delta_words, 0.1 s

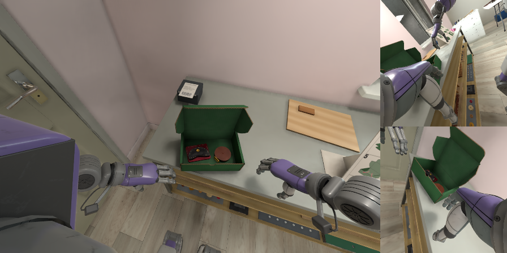R 262 490 137, 0 100 1, -46 -1 89, 70, tips 15 4 124, 21 90 125, 4 89 126, -13 90 122. L -114 521 140, 22 97 4, -95 22 -21, 96, tips 15 12 123, 21 -106 124, 4 -107 125, -13 -107 122. Base. Head 18 53. Camera 1383, 0 80 60, 100 0 0

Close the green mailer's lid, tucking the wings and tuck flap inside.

R left 1 down 2 near 1 ccw 2 open 3t500497500i500503500m500503500r500503500 L right 3 down 1t500497501i500504502m500503500r500503500 B500500500
